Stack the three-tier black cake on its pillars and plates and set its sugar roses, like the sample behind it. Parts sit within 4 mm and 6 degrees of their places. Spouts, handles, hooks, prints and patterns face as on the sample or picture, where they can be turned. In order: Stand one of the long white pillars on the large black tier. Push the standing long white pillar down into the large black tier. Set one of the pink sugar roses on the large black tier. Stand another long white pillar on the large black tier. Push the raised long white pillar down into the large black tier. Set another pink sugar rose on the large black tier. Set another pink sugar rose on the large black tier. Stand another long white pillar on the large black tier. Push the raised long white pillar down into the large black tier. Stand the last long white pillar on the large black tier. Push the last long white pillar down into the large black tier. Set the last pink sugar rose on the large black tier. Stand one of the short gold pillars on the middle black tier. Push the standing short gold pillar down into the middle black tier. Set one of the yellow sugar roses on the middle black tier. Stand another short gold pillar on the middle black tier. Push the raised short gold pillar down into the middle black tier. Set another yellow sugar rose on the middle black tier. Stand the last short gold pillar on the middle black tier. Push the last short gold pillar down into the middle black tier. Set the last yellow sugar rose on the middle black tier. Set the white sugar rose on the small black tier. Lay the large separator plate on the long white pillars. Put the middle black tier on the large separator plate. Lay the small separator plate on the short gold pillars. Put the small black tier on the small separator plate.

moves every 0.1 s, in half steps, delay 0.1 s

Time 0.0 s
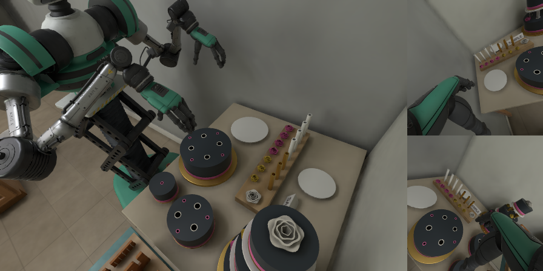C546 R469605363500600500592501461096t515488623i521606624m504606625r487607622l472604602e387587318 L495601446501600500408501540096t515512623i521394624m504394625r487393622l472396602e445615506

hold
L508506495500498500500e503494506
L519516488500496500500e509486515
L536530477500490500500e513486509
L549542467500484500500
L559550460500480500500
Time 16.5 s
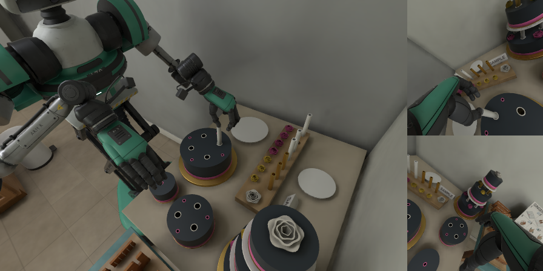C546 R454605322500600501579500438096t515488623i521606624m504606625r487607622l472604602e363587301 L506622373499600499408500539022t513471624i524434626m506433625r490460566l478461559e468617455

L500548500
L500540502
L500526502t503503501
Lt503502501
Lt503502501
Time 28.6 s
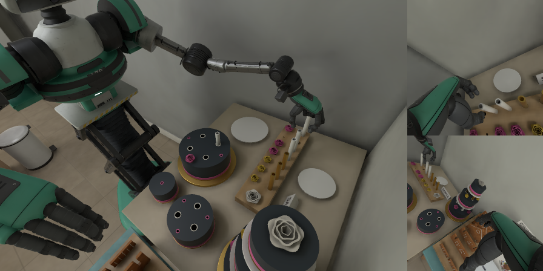C546 R439580279500600500597500476096t515488623i521606624m504606625r487607622l472604602e342572297 L573630371500600500408500539039t515480624i524427626m506426625r490460566l479461559e486592435

L498518502t500495500i500506500m500504500
L499536506
L499546506i500506499m500504500
L500540502t500496500i500506499m500504500
L498524500t500496500i500506500m500504500
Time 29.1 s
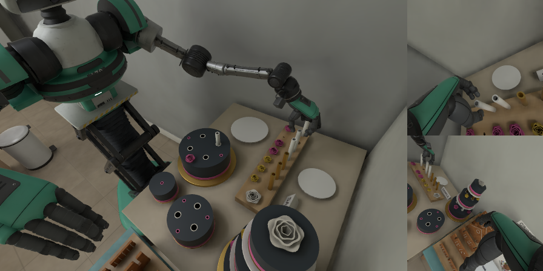C546 R439580279500600500597500476096t515488623i521606624m504606625r487607622l472604602e342572297 L573637372500600500408500539029t515475624i524433625m506430625r490460566l479461559e485594435

Li500504500m500504500
L500498500t500496500i500504500m500504500
Lt500496500i500505500m500504500
L500500500t500496500m500504500
Lt500496500i500505500m500504500
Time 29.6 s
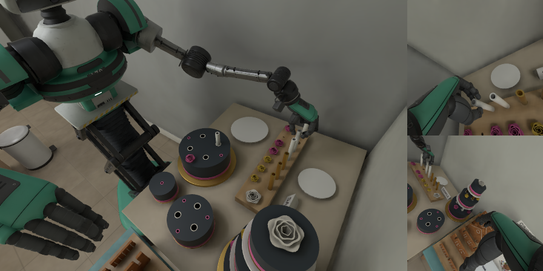C546 R439580279500600500597500476096t515488623i521606624m504606625r487607622l472604602e342572297 L573639372500600500408500539016t515470624i524441625m506437625r490460566l479461559e485594435

Lt500496500i500505500m500504500
L500496500t499500500i500502500m500504500
L500478500i499500500m500504501
L500458500m500504500
L496442498m500505500
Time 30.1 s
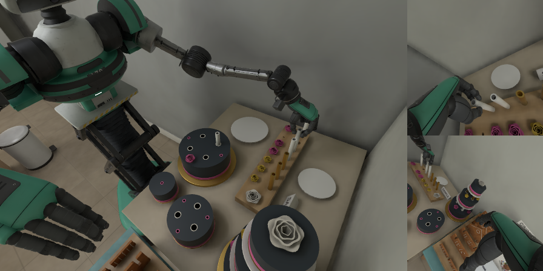C546 R439580279500600500597500476096t515488623i521606624m504606625r487607622l472604602e342572297 L573636372500600500408500539011t515469625i524443626m506442626r490460566l479461559e485594435

L486438497500502500500t501498499i500502499m500501499
L463442493500504500500t501493499i500504499m500502499r500500499e500510526
L435450490500506500500t501491498i500504499r500500497l500500498
L410462486500508500500t501491498i499504499m500503499
L398468483500508502500t500491497i499505498m500504498r500500497l501500497
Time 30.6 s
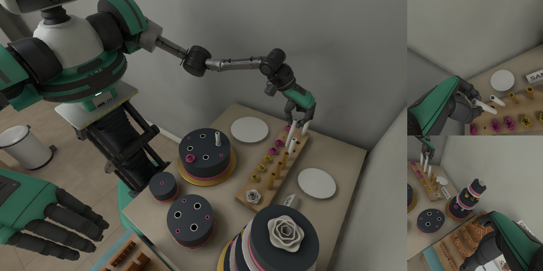C546 R439581279500600500597500476096t515488623i521606624m504606625r487607622l472604602e342573297 L564622370501600500409501542009t515467624i524444626m506444626r490460565l479461558e485596440

L390474482500508502500t501490497i499506498m500505498r500500497
L390476482500510502500t501489497i499507498r500500497l501499498
L390478482500510502500m500505498r500500497l500500498
L390478482500510502500r500500497l500500498
L388478482500510502500l500500498
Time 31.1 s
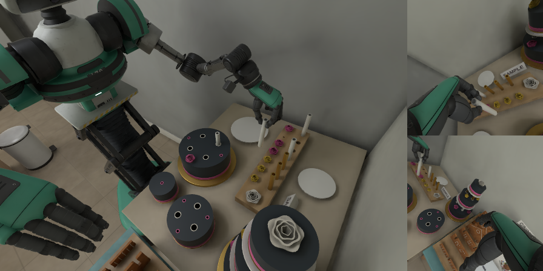C546 R439580279500600500597500476096t515488623i521606624m504606625r487607622l472604602e342572297 L536616366501600500413501549008t515467624i524444626m506444625r490460560l479460555e480605446

L390476482500512502500r500499497l500499498
L390474482500510502500
L390476480500510502500
L390476480500510502500i498507497r499499499l500499499
L392480482500510502500
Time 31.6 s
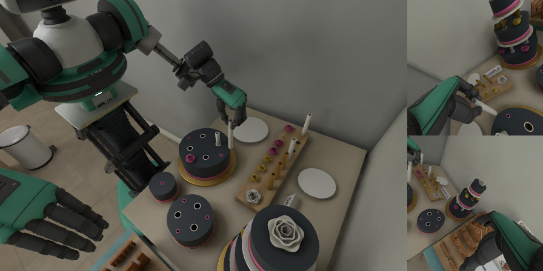C546 R439580279500600500597500477096t515488623i521606624m504606625r487607622l472604602e342572297 L508610362501600499417501556008t515467624i524444626m507444625r490459557l479460552e474611446

L402490485500508502500
L418504486500506502500r500499499l500499499
L447520491502504502500
L471530495502504502500t502491497i499506498m499504498r500499499
L490522499t502492498i499505498m500503498
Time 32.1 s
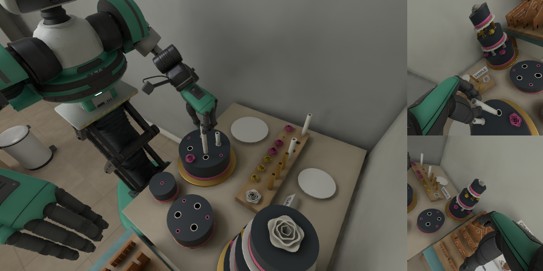C546 R439580279500600500597500477096t515488623i521606624m504606625r487607622l472604602e342572297 L489611359500600500421500561008t515467624i524444625m506445625r490458556l478458551e470614442

L498508500
hold
hold
hold
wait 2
L500508504494500501500e500502518
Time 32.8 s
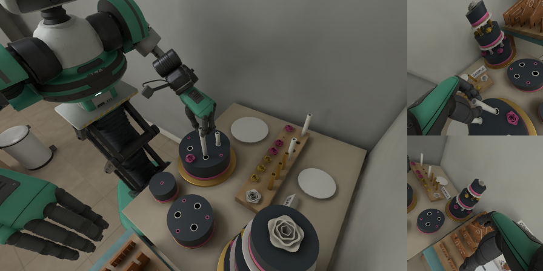C546 R439580279500600500597500476096t515488623i521606624m504606625r487607622l472604602e342572297 L488613359500600500421500562008t515467624i524444625m507445625r490457556l478458551e469615443

L501516506490500501500
L501514506
L500508502
L500506500
L500510500
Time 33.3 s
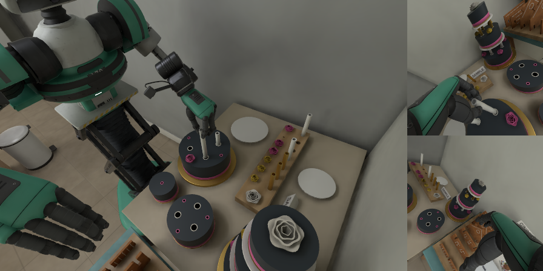C546 R439580279500600500597500476096t515488623i521606624m504606625r487607622l472604602e342572297 L488615360500600496421502562008t515467624i524444625m507445625r490457556l478458551e468616447

L500512500m499502499
L500510502
L500508502
Lt502490497i498506498m500503499
Lt502489497i498507498
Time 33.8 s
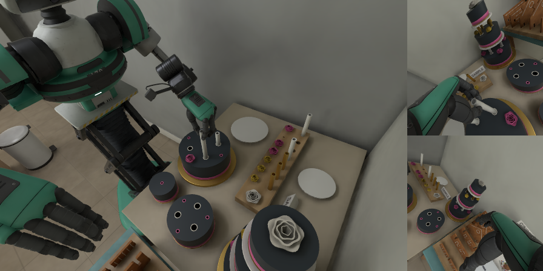C546 R439580279500600500597500476096t515488623i521606624m504606625r487607622l472604602e342572297 L488617360500600496421502562008t515467624i524444625m506445625r490457556l478458551e467617448

hold
Li498508497
hold
Lt501492498i499506498
L500502500t501497500i500502500m500501500
Lt500501500i500499500m500499500
L500500500t500501500i500498500m500498500
L500494500t500502500i500498500m500498500
L500478500t500502500i500497500m500497500
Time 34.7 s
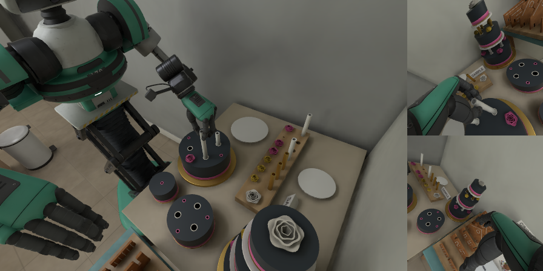C546 R439580279500600500597500476096t515488623i521606624m504606625r487607622l472604602e342572297 L488617360499600496421502562010t515468625i524443626m506444625r490457556l478458551e467617448

L502462500t500505500i499493500m500492500r500501501l500501501
L504458498t500505500i499492500m500492500r500503503l500500503
L507464493502500500500t500503500r500502506l500501504
L513478487504500500500t501500500l501502506
L518490482508500499500t500499500
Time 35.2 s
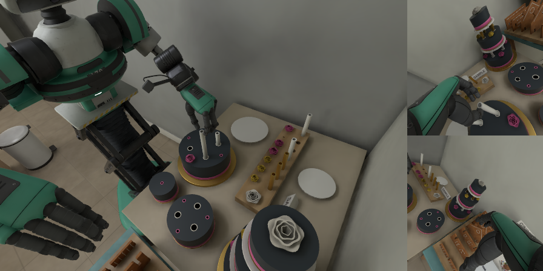C546 R439580279500600500597500476096t515488623i521606624m504606625r487607622l472604602e342572297 L489610359500600496421502562024t515474625i523434626m506435625r490460559l478458553e470615444

L515496485r500500502l500501502
Lr500500502l500500502
L500500500r500500502
Lr500500502
Lr500500502
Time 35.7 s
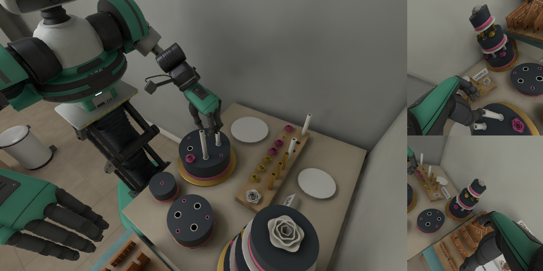C546 R439580279500600500597500476096t515488623i521606624m504606625r487607622l472604602e342572297 L491608356500600500421500562024t515473625i523433626m506434625r490460564l478460558e471612440

Lr500500502l501501501
hold
hold
L500510500
L500522500
L500530502
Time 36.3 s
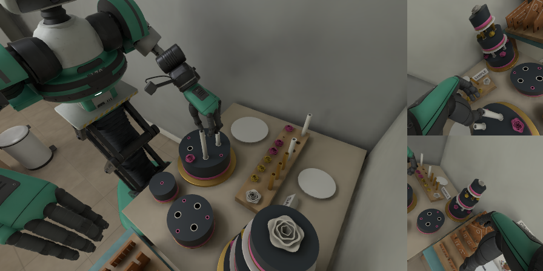C546 R439580279500600500597500476096t515488623i521606624m504606625r487607622l472604602e342572297 L491610356500600500421500562024t515473625i523433626m506434625r490460566l479461560e471612440

L500534502m500499500
L500546502
L500558502t500502500
L502562502
L500562502t500504500
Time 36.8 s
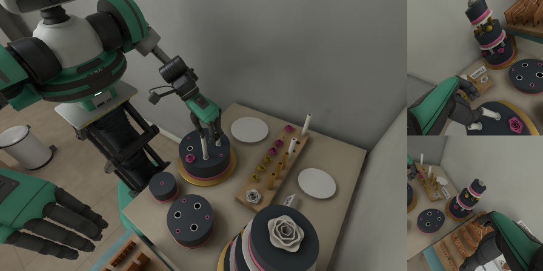C546 R439580279500600500597500476096t515488623i521606624m504606625r487607622l472604602e342572297 L491618356500600499421500562022t515470624i523433626m506433625r490460566l479461560e469615444

L500560502t499504501
L500558502
L500550502t499503501
L500540502t499503501
hold
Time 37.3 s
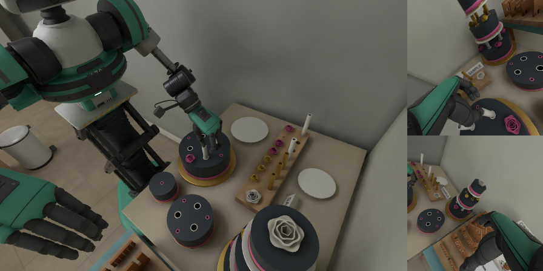C546 R438580279500600500597500476096t515488623i521606624m504606625r487607622l472604602e342572297 L491629356500600499421500562024t516472624i523433626m506433625r490460566l479461560e466618449

Lt499503501
L502516500t498503502
hold
Lt499507501i500497499m500497500
L500506502t499514500i500491499m500491500
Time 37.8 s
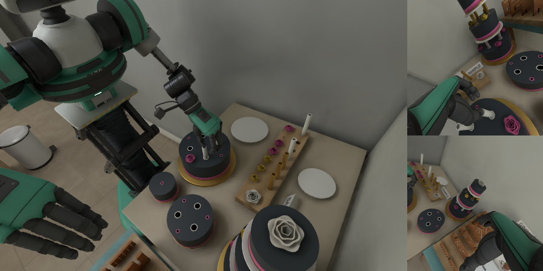C546 R438580279500600500597500476096t515488623i521606624m504606625r487607622l472604602e342572297 L491629356500600499421500562024t515473625i523433626m506433625r490460566l479461560e465618449

L502492502502500498500t499518500i500489500m500489500
L506476503500496498500t499518500
L517466506500490498500t500505500
L535476513500484500500t501496500
L556496521500480500500
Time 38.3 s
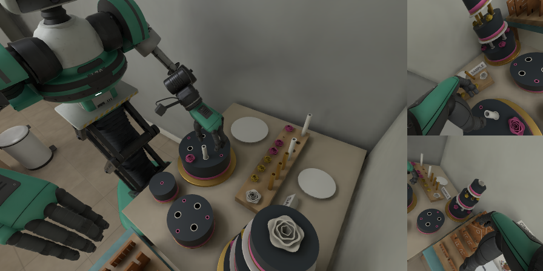C546 R439580279500600500597500476096t515488623i521606624m504606625r487607622l472604602e342572297 L494625357500600500419500558053t514490625i523422626m506422625r490460566l479461560e466618447

L577520529500476500500e514492517
L590534534500472498500e512492521
L598540535500468498500
L596542535500468498500
L596544537500466500500
